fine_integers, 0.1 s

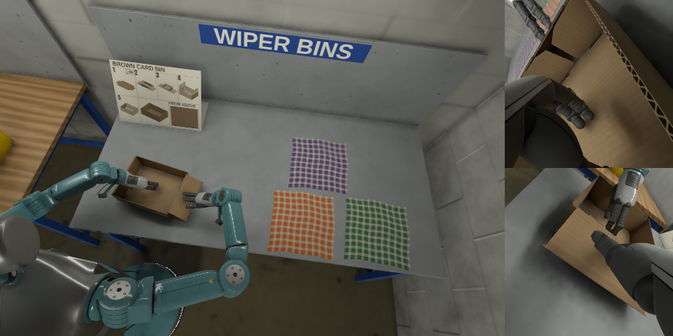R 454 -322 872, -6 4 -100, 22 97 2, 29, tips 55 104 75, 26 141 100, 4 155 101. L 501 -26 839, 24 4 -97, -12 99 2, 62, tips 15 -8 124, 21 -85 125, 4 -85 125. Base. Camera 140 -542 1978, 44 5 -90, 21 -98 5
45388,-32181,87217,-3450,-30545,-475,2898,5527,10389,7476,2647,14114,10001,382,15460,10087,50064,-2628,83917,-1666,28893,429,6201,1526,-820,12418,2052,-8527,12490,383,-8514,12518,0,0,0

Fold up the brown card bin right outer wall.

45371,-32217,86917,-3304,-30486,-123,2883,5528,10419,7495,2689,14416,9545,578,15375,10163,50055,-2595,83116,-1628,28938,738,6479,1535,-801,12417,2253,-9096,12593,388,-8536,12521,-2,3,1
